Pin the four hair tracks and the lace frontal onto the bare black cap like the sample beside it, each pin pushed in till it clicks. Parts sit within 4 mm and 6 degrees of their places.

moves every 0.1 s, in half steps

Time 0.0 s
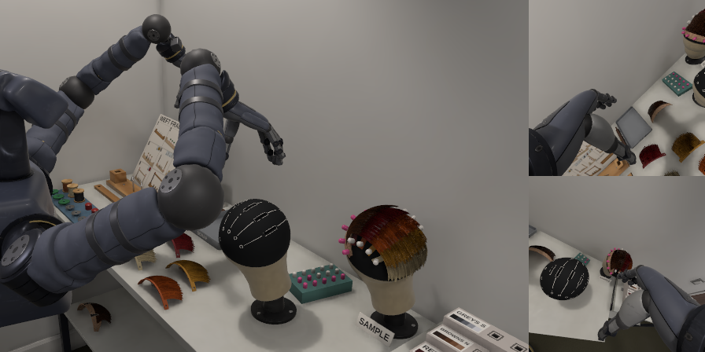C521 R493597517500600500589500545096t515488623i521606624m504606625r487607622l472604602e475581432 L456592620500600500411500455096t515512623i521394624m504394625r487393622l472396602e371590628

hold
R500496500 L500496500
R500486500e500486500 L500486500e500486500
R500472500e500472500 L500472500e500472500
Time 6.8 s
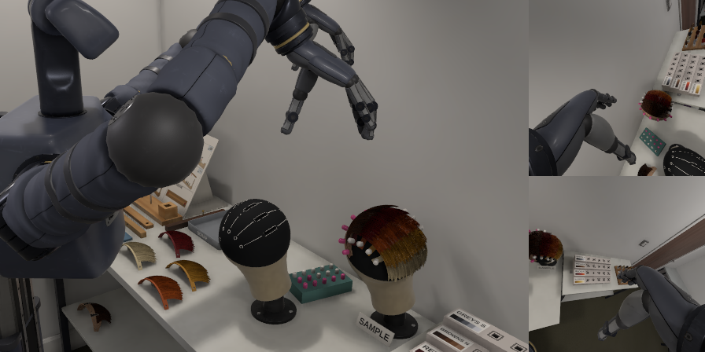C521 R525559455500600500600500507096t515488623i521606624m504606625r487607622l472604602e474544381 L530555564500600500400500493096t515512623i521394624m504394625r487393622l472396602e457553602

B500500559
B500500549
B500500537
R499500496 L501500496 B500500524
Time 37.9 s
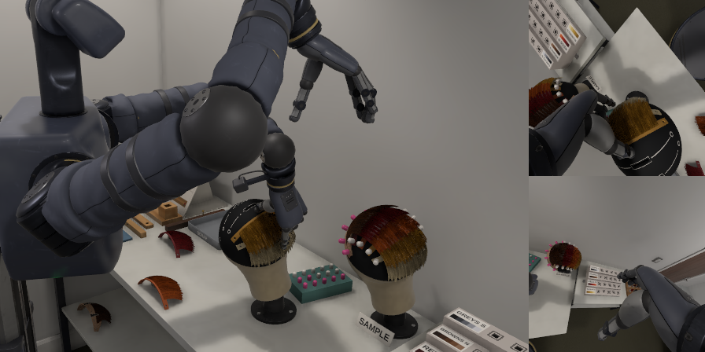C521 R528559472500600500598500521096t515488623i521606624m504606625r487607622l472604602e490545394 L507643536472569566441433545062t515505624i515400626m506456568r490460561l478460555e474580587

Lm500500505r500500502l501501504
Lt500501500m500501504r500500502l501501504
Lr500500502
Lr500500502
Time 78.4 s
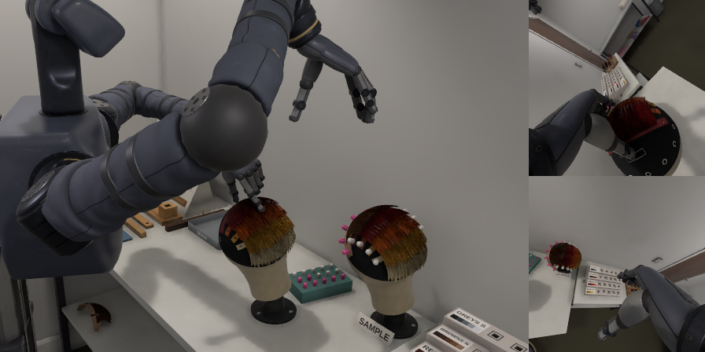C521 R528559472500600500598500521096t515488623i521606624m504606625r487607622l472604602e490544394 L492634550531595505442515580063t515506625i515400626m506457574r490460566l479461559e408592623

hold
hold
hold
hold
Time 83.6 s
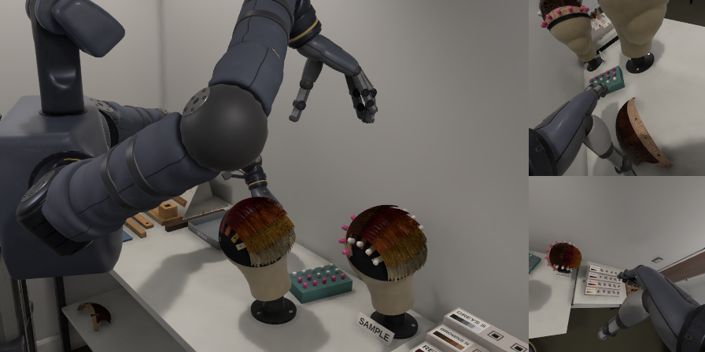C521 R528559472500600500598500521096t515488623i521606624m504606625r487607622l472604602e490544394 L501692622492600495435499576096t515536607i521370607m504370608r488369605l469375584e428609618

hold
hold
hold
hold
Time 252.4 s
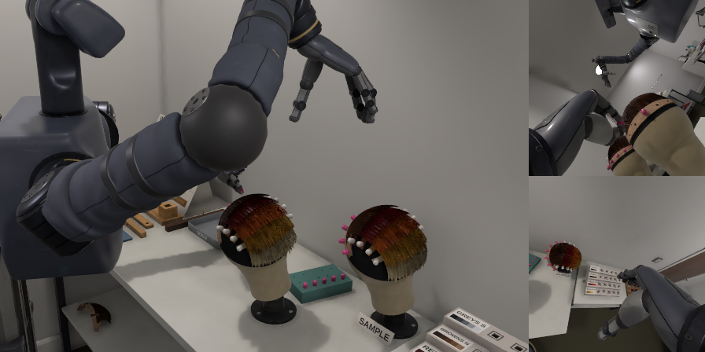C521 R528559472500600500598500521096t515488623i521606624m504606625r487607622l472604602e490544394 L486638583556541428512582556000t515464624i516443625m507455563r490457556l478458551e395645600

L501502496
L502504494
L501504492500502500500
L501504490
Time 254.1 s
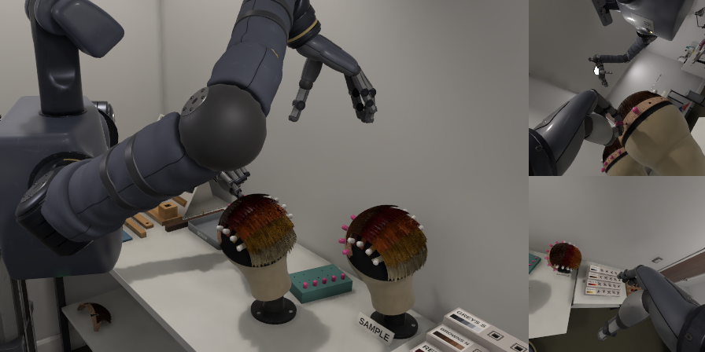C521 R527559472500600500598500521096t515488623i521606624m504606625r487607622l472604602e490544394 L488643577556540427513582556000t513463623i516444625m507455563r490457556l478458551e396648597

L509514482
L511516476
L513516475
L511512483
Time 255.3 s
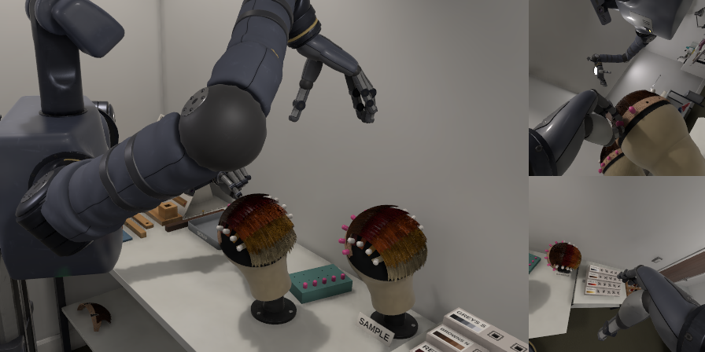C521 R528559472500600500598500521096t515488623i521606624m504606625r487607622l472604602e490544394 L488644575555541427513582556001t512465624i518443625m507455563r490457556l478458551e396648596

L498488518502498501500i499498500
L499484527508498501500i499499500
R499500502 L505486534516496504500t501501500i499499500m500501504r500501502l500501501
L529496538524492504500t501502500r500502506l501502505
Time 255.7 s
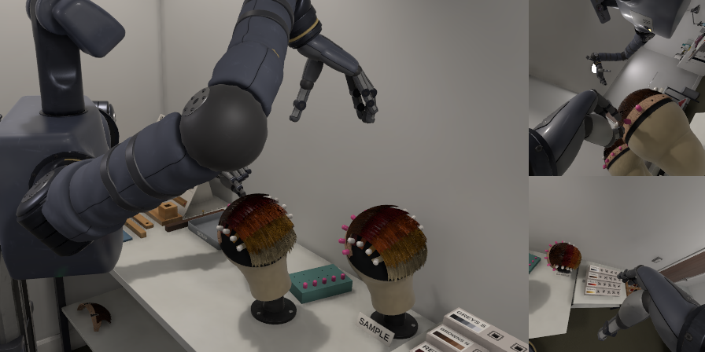C521 R528559472500600500598500521096t515488623i521606624m504606625r487607622l472604602e490544394 L489641579556544430512580559004t513466624i516440625m507455563r490457556l478458551e397645599

L554510539530490506500i499498500m499501508r500501505l500501503
L575526533533490508500m499500505r500501503l501503503e555470530
R503502499 L586536527535490508500r500500502l501502503e563472525
L589542519536490507500t501500501m500500502r500500502
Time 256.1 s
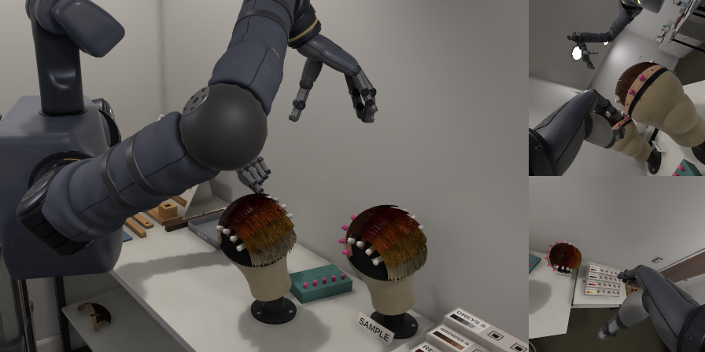C521 R528559472500600500598500521096t515488623i521606624m504606625r487607622l472604602e490544394 L504647588558563448503562578006t514468624i515438625m506456570r490459562l479462556e408639605

L589548513534490506500m500500502r500500502l500500502
L588554504531490507500m500500502r500500502
L586558497531490507500m500500502r500500502l500500501
L584562490530492504500m500500502r500500502l500500501
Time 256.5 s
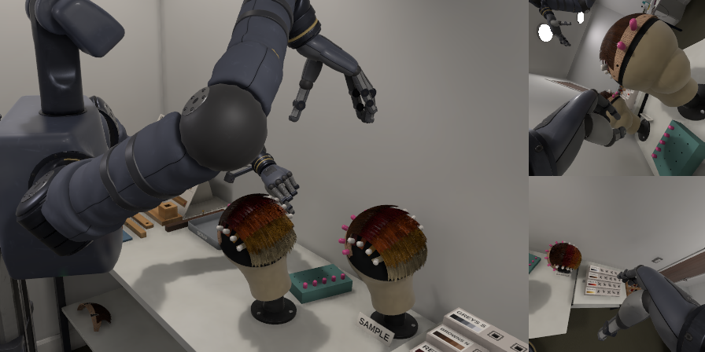C521 R528559472500600500598500521096t515488623i521606624m504606625r487607622l472604602e490544394 L522658590557576468494542591006t515468625i515438625m506457573r490459564l479462558e423638604

L582566485530492504500
L579570482528492506500r500501501l500499501
L575572476528492506500
L568576471528492506500
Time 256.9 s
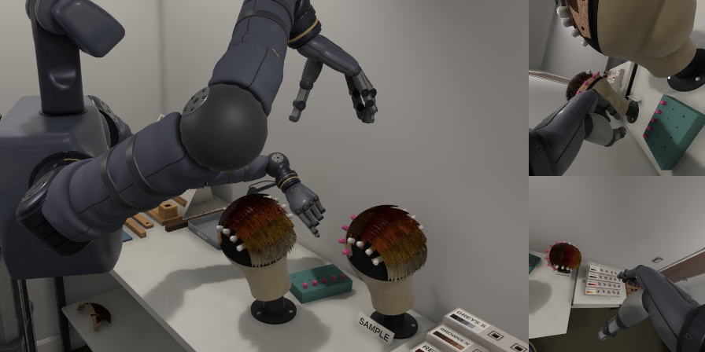C521 R528559472500600500598500521096t515488623i521606624m504606625r487607622l472604602e490544394 L537671588555582485489525596006t515468625i515438625m506457574r490460566l479461559e438638598

L560580468526492505500
L549578471524492504500
L535568474520494503500
L519552483515496501500
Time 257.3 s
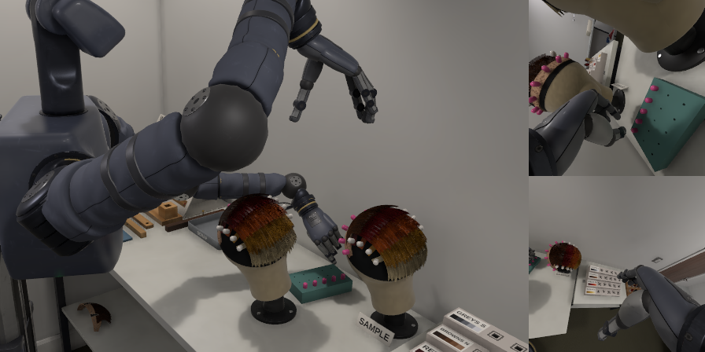C521 R528559472500600500598500521096t515488623i521606624m504606625r487607622l472604602e490544394 L550690582552585506483504598006t515468625i515438625m506457574r490460566l479461560e448640590

L508534490510496501500
hold
L499504497
hold
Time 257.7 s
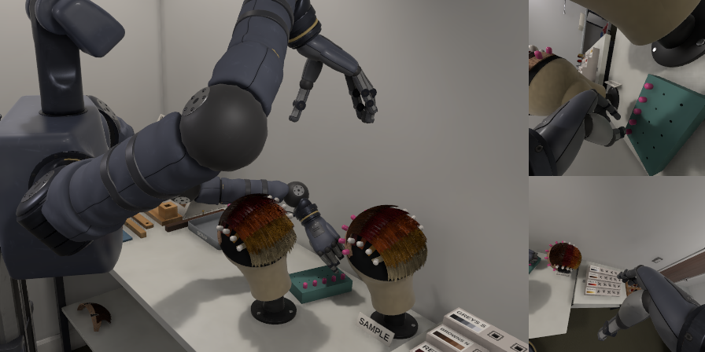C521 R528559472500600500598500521096t515488623i521606624m504606625r487607622l472604602e490544394 L551694581552585510481500598006t515468625i515438625m506457574r490460566l479461560e448641588

hold
L500500500
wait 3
L500508500
L500518500
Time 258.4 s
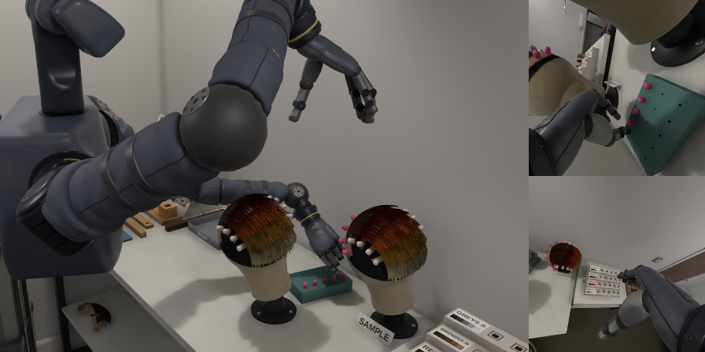C521 R528559472500600500598500521096t515488623i521606624m504606625r487607622l472604602e490544394 L551695581552585510481500598006t515468625i515438625m506457574r490460566l479461560e449641588

L500526500
L500528500501500498500
L500524500
L500518500
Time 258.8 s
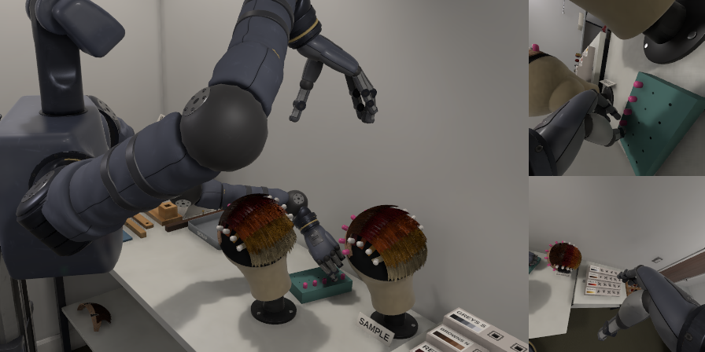C521 R528559472500600500598500521096t515488623i521606624m504606625r487607622l472604602e490544394 L551701581552585510481500598006t515468625i515438625m506457574r490460566l479461560e450642585

L500510500
hold
hold
Lt500495500i500503501
Lt500494500
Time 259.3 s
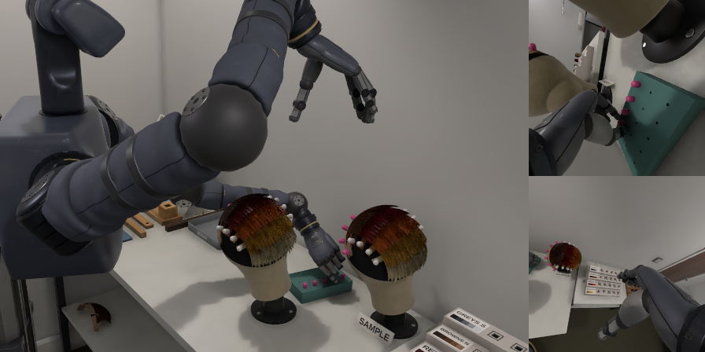C521 R528559472500600500598500521096t515488623i521606624m504606625r487607622l472604602e490544394 L551702581552585510481500598003t515466625i515439626m506457574r490460566l479461560e450642585

Lt500494500i501505500
Lt500498500i501506500
Lt501494498i501508498
Lt502488496i502512496m500500497r500500497l500500497
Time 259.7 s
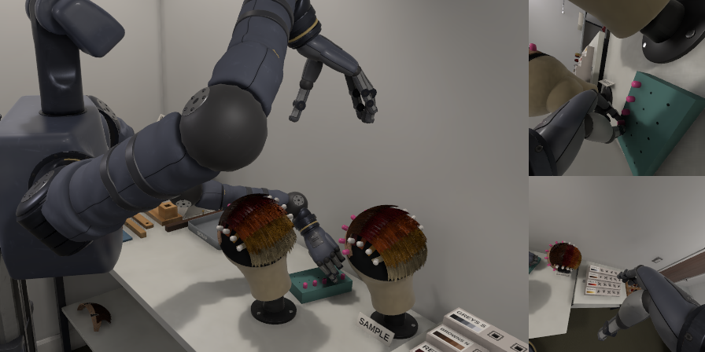C521 R528559472500600500598500521096t515488623i521606624m504606625r487607622l472604602e490544394 L551701581552585510481500598000t515464625i516442626m506457574r490460566l479461559e450642585

L500498500t502484494i503515494l501500497
L500488500m500500497r500500497
L500474500i502514494m500500497r500500497l501499498
L499460502m500500497r500500497l501500498e493488521
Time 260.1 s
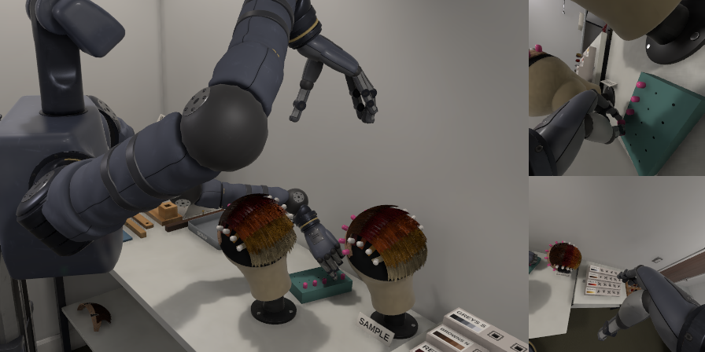C521 R528559472500600500598500521096t515488623i521606624m504606625r487607622l472604602e490544394 L551698581552585510481500598000t515463624i517442626m506457570r490460562l479460556e449642586

L497448503496502501500m500500497r500500497l500500498e491484524
L492434506485506499500m500500497r500500497l500500498
L483424511475508498500
L468416518469510497500m500500497r500499498l500499498
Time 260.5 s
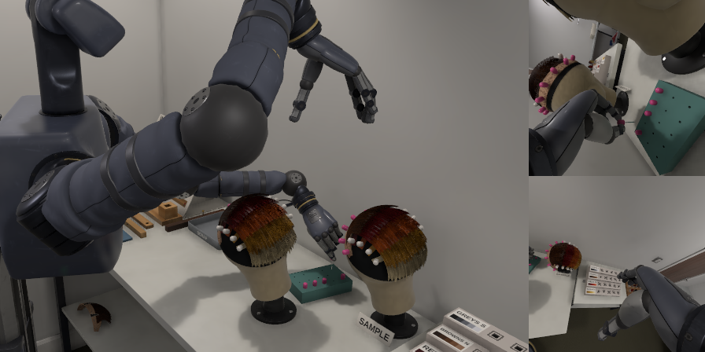C521 R528559472500600500598500521096t515488623i521606624m504606625r487607622l472604602e490544394 L549685582553585500484509598000t515463624i516442625m506456567r491460559l479460554e447639591

L454414522465510496500
L443416522463512497500
L438420520463512497500m500499498r499499499l500499499
L432424518463512497500
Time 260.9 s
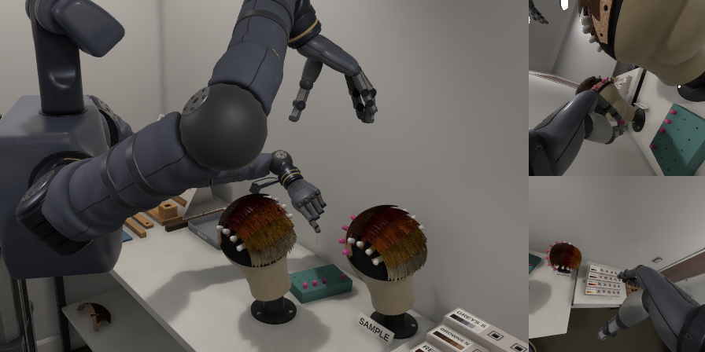C521 R528559472500600500598500521096t515488623i521606624m504606625r487607622l472604602e490544394 L536665586554579471494538592000t515463624i516442625m506456564r490459557l479459552e440637598

L429428515463512497500
L425432513463512497500t503486495r500499499l500499499e454500522
L423438513463512497500e453502519
L423444508463512497500
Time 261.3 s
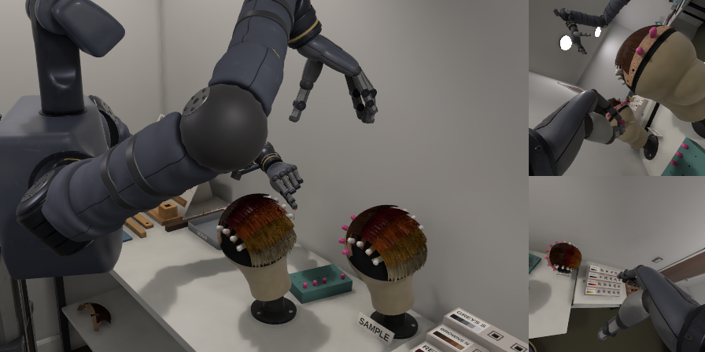C521 R528559472500600500598500521096t515488623i521606624m504606625r487607622l472604602e490544394 L520650588552567447502561579000t515463624i516442625m506455563r490458556l478458551e430637602

L424450505463512497500
L427456501463512497500
L431464497463512497500
L443476492465512498500
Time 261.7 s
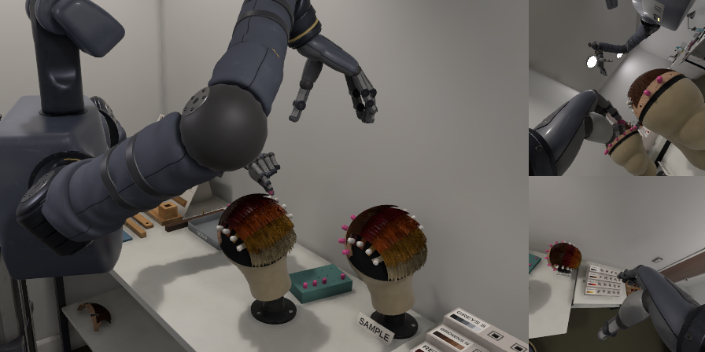C521 R528559472500600500598500521096t515488623i521606624m504606625r487607622l472604602e490544394 L506641588549551429509578562000t516463624i516442625m506455563r490458556l478458551e420641602

L458488487471510498500
L478498486479508499500
L490504488487504500500
L498504493494502500500
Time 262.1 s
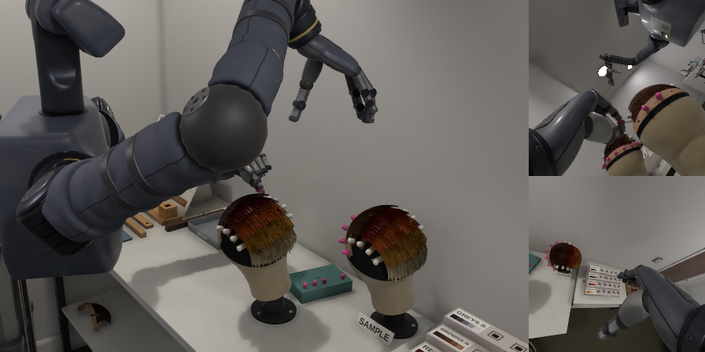C521 R528559472500600500598500521096t515488623i521606624m504606625r487607622l472604602e490544394 L500639585545538419513587548000t516463624i516442625m506455563r490458556l478458551e417645600

hold
hold
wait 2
L499500497
L499502496e492498504
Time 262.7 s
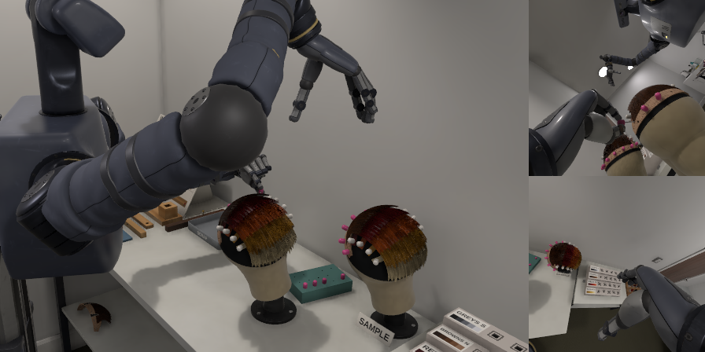C521 R528559472500600500598500521096t515488623i521606624m504606625r487607622l472604602e490544394 L500639584544537419513587547000t516463624i516442625m506455563r490458556l478458551e417645599

L498504493
L499504491
L500506489
L499506491
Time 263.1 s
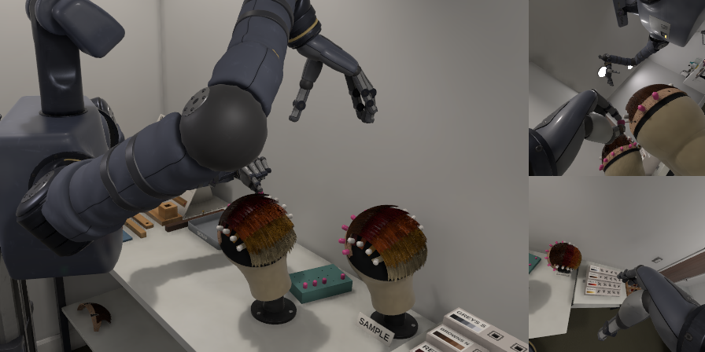C521 R528559472500600500598500521096t515488623i521606624m504606625r487607622l472604602e490544394 L500641583545538419513587547000t516463624i516442625m506455563r490458556l478458551e416646599

L499506491
L499504491
L498504493
hold
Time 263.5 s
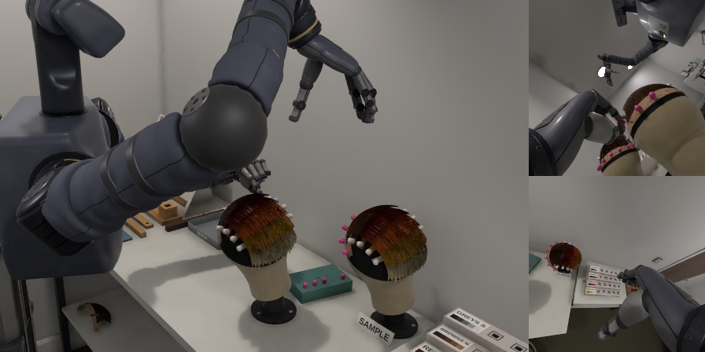C521 R528559472500600500598500521096t515488623i521606624m504606625r487607622l472604602e490544394 L499642581544538419513587547000t516463624i516442625m506455563r490458556l478458551e415646598

hold
hold
L500504494t504478491i503521491r500499500l500501500
L500508489t505473488i504526488
L499512485t505472487
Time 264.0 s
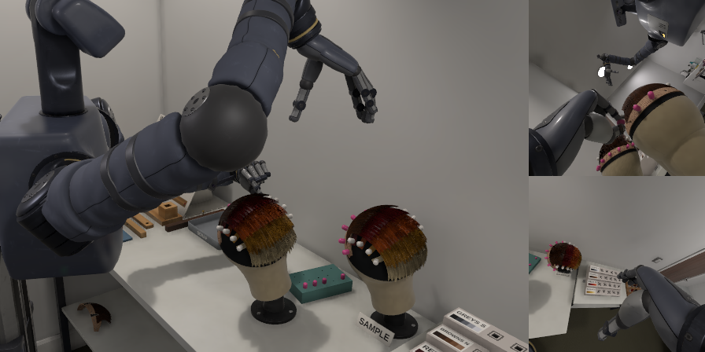C521 R528559472500600500598500521096t515488623i521606624m504606625r487607622l472604602e490544394 L499642580545537419513587547000t516462624i516442625m506455563r490457556l478458551e415647598

L498512482
L498512482i504527487
L499512480
L497512478
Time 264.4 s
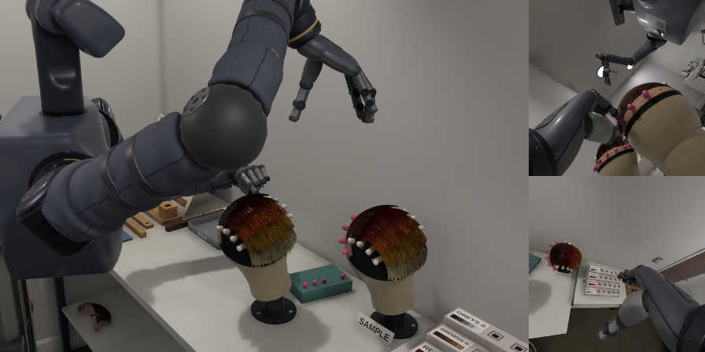C521 R528559472500600500598500521096t515488623i521606624m504606625r487607622l472604602e490544394 L499644577545537419513587547000t516462624i517441626m506455563r490457556l478459551e414649596

L499512480
L499512480502500501500
L499512480t503474488i505528487
hold
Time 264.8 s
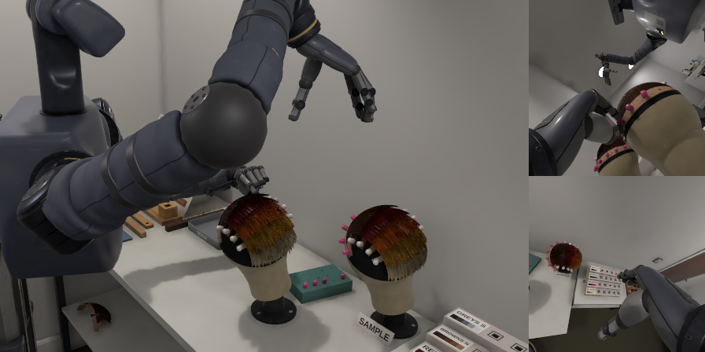C521 R527559473500600500598500521096t515488623i521606624m504606625r487607622l472604602e490544394 L499645577546536419513587547000t515462624i516441625m506455563r490457556l478459551e413649596

hold
R503500492 L502506488t503480492i504521491
L502500494t501493498i501508498
R502500494 L501498496t500501500i500499500
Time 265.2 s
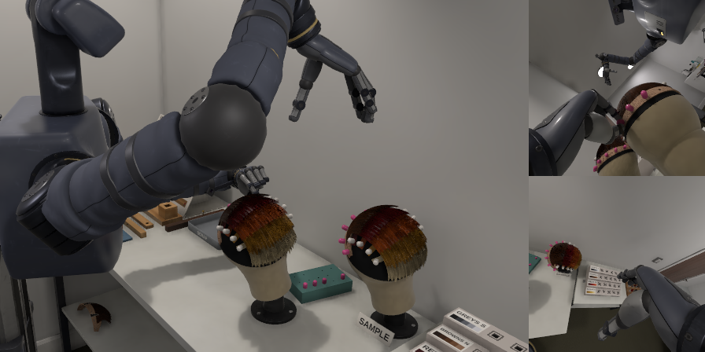C521 R528559472500600500598500521096t515488623i521606624m504606625r487607622l472604602e490544394 L499644577545537419513587547000t515463624i516441625m506455563r490457556l478459551e413649596

Lt500502500i499498500
L502494507t500502500i499496500
L504488518503500499500t500502499
L513486528511498500500
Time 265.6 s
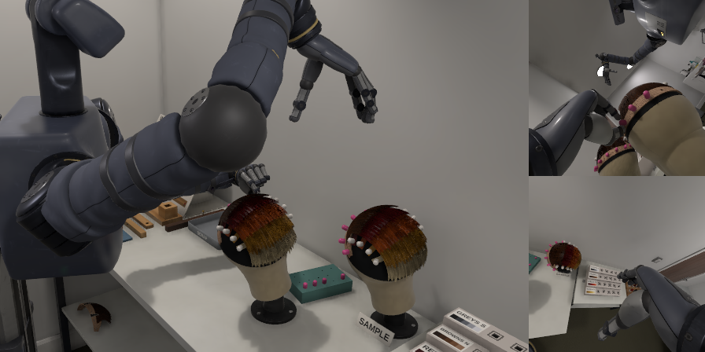C521 R528559472500600500598500521096t515488623i521606624m504606625r487607622l472604602e490544394 L499643578545538419513587548004t514466624i515438626m506455563r490457556l478459551e414648597

L523492532518494502500t500502500m500501503r500502502l500501501
L542506530526492503500m500503504r500501504l501502505e529468525
L563522527535490504500t501502501i500501500m500501507r500503505l500501504e543466522
R500500500 L577536521537488503500m500500504r500501506l501501503e555470511
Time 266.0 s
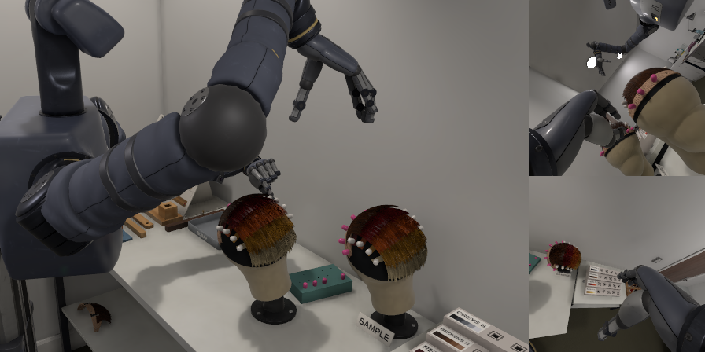C521 R528559472500600500598500521096t515488623i521606624m504606625r487607622l472604602e490544394 L508645585548553430509576564006t514468624i515437626m507458567r490459560l478460555e421642602

L584546515537486503500m500500503l500500502
L586554510539486503500m500500502r500499503
L585560505539488503500m500500502r500500502l500500502
L587564499537488503500m500500502r500500502
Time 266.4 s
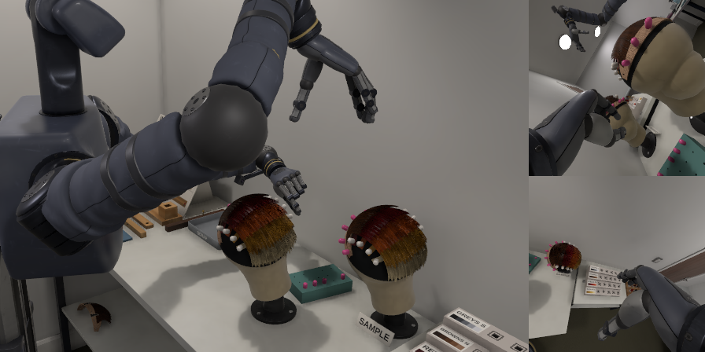C521 R528559472500600500598500521096t515488623i521606624m504606625r487607622l472604602e490544394 L527657588552571452500556583006t515469625i515438626m507458571r490459565l478460557e435637600

L587568495537488503500m500500502l501500502
L584572492539486503500m500500502
L579576488539486503500
L574580484537488503500m500499501l500500501
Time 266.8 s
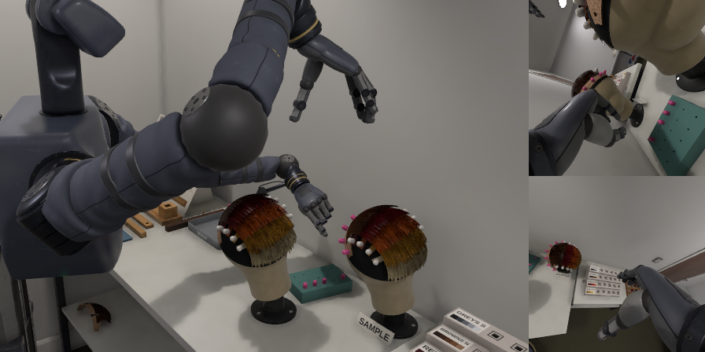C521 R528559472500600500598500521096t515488623i521606624m504606625r487607622l472604602e490544394 L545673588554582478491531595006t515469625i515438626m507458573r490460566l479460559e448635594

L566582481537488503500m500499501
L554578481535488502500
L538570482529490502500
L521552488521492501500
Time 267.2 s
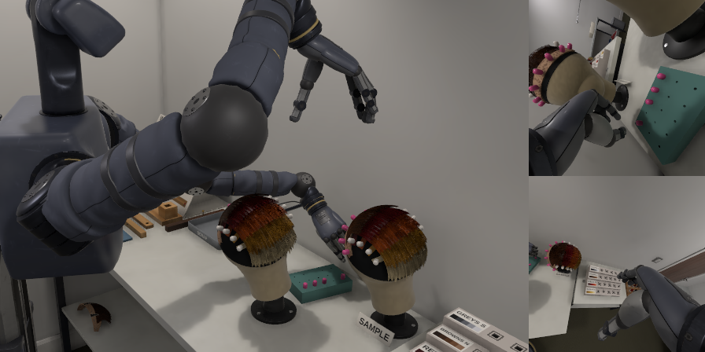C521 R528559472500600500598500521096t515488623i521606624m504606625r487607622l472604602e490544394 L557690585553585503484506598006t515469625i515438626m507457574r490460566l479461559e457634586

L509534493515494501500
L501516498
hold
L500500500
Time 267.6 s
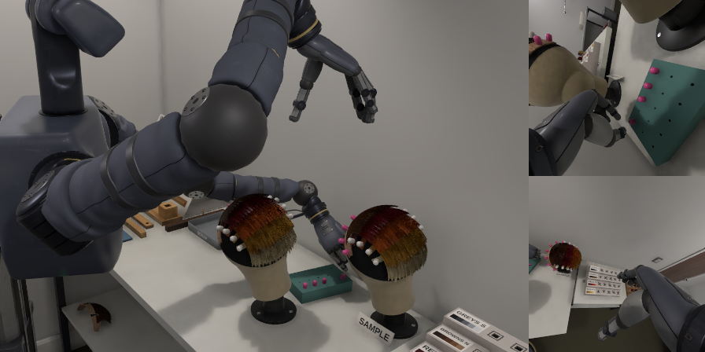C521 R528559472500600500598500521096t515488623i521606624m504606625r487607622l472604602e490544394 L558694585552585510481500598006t515469625i515438626m507457574r490460566l479461559e458635584

hold
hold
hold
L501508498
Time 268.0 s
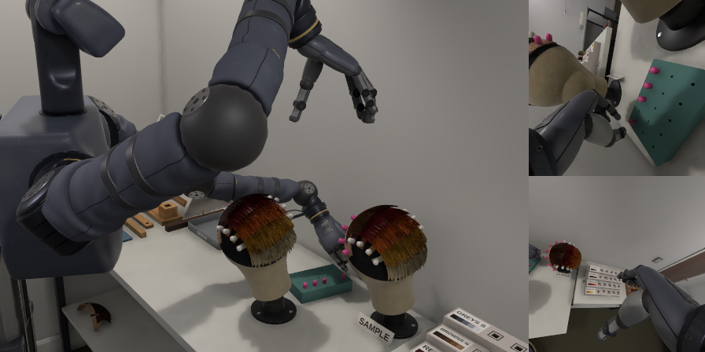C521 R528559472500600500598500521096t515488623i521606624m504606625r487607622l472604602e490544394 L558694585552585510481500598006t515469625i515438626m507457574r490460566l479461559e458635584

L501518498
L501526498
L500528500
L500526500
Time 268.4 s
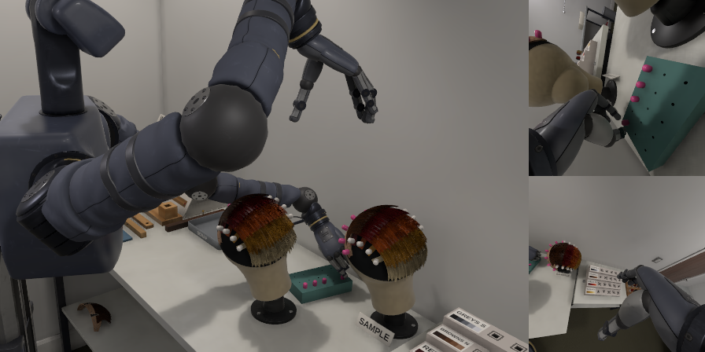C521 R528559472500600500598500521096t515488623i521606624m504606625r487607622l472604602e490544394 L558700585552585510481500598006t515469625i515438626m507457574r490460566l479461559e460635581

L500518500
L500508500
hold
hold
Lt500494500i501506500
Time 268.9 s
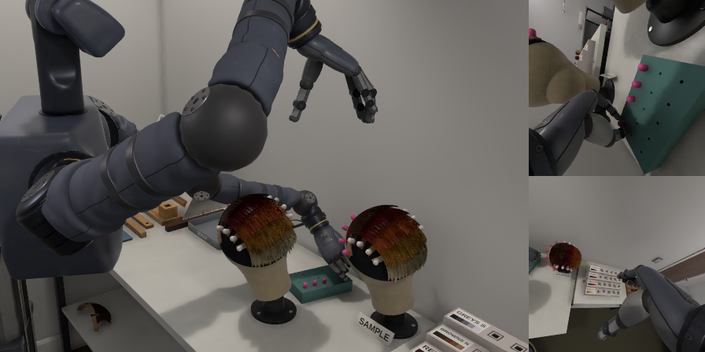C521 R528559472500600500598500521096t515488623i521606624m504606625r487607622l472604602e490544394 L558701585552585510481500598006t515469625i515438626m507457574r490460566l479461559e462634580

hold
Lt500494500i501506500
Lt500497499i500504499
Lt501491497i501509497m500500498r500500498l500500499
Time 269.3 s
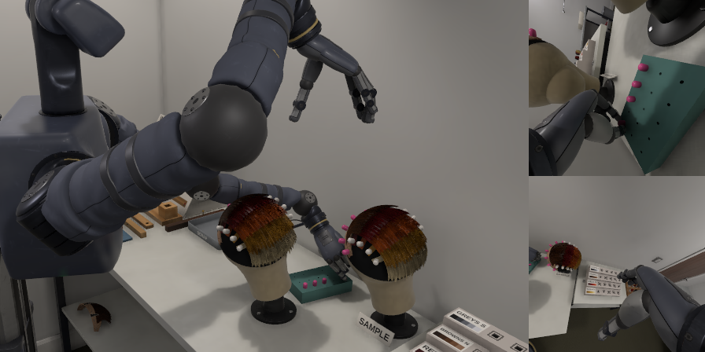C521 R528559472500600500598500521096t515488623i521606624m504606625r487607622l472604602e490544394 L558701585552585510481500598001t515466625i516442626m507457574r490460566l479461559e462634580

Lt501486495i502514494m500500497r500500497l501500497
L500494500t502485494i503515494m500500497
L500482500t502484494i503516494m500500497r500500497l501499497
L499468502t502484495m500500497r500500497
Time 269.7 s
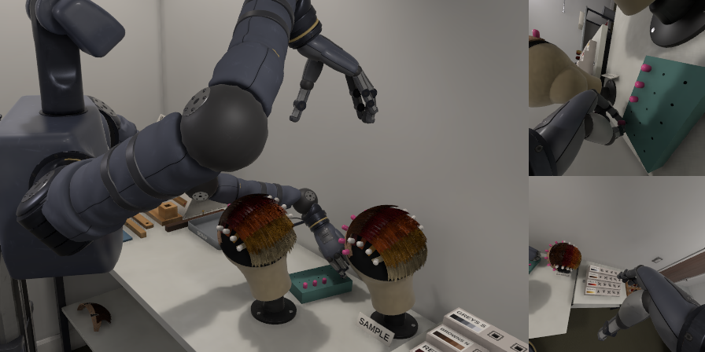C521 R528559472500600500598500521096t515488623i521606624m504606625r487607622l472604602e490544394 L558699584552585510481500598000t515464624i517443626m507457570r490460562l479460556e461635581

L499456502m500500497r500500497l500500498e482498527
L496442501494502504500m500500497r500500497l500500498
L488430504484502509500
L478418507474502512500m500500497r500499497l500499498
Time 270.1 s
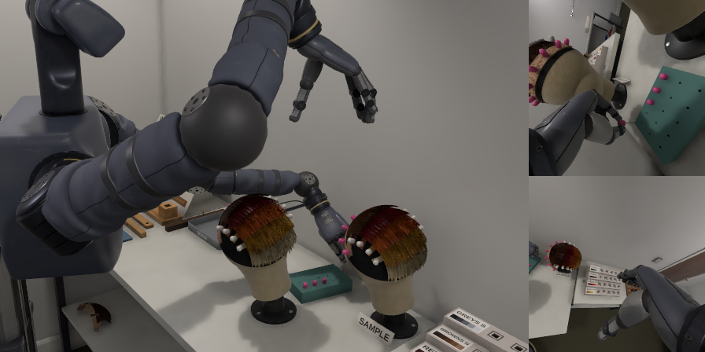C521 R528559472500600500598500521096t515488623i521606624m504606625r487607622l472604602e490544394 L557688585550587505482504598000t515464625i517443626m507456567r490460559l479460554e458633587

L467412509467504514500
L456410510467504516500
L450414510467504516500m500499498r499499499l500499498
L446418508465504515500
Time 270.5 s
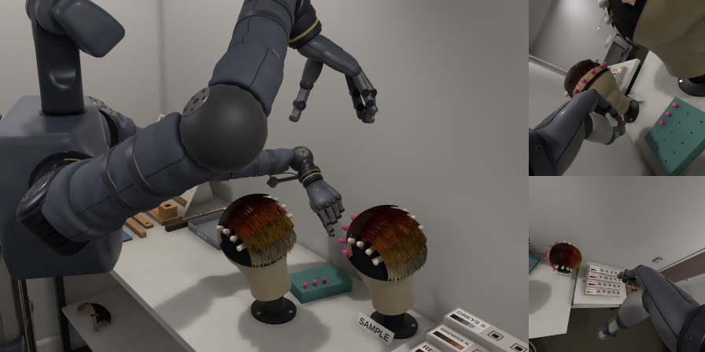C521 R528559472500600500598500521096t515488623i521606624m504606625r487607622l472604602e490544394 L548669586540590483482525595000t515464625i517443626m507456564r490459557l479459552e454629594

L442424507465504515500
L439430504467504516500t503485495r500499499
L437434503466506518500
L438438501464506517500e468498523
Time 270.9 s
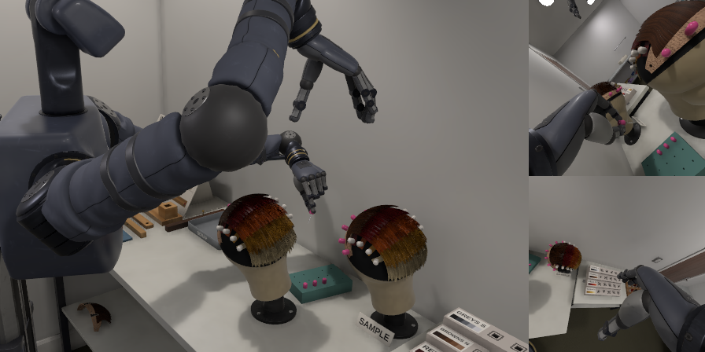C521 R528559472500600500598500521096t515488623i521606624m504606625r487607622l472604602e490544394 L534653586528587460481546587000t515464625i517443626m507455563r490458556l478458551e448629599

L439444499465504515500
L437450497465504515500
L439458493465504515500
L445470487469506516500
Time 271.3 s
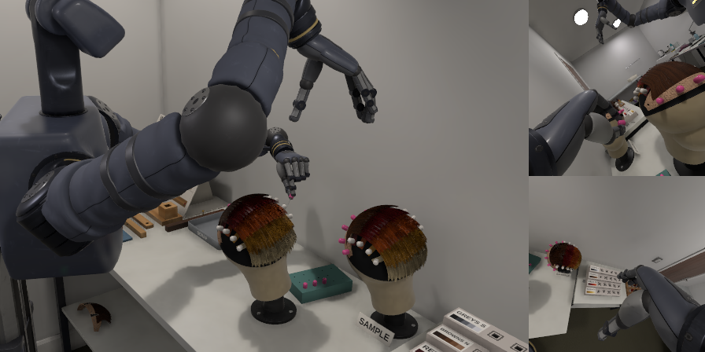C521 R528559472500600500598500521096t515488623i521606624m504606625r487607622l472604602e490544394 L521642585518576438477564573000t515464625i517443626m507455563r490457556l478458551e440631603

L454482486472506513500
L467492484477504511500
L481502487485502507500
L493504491492500504500
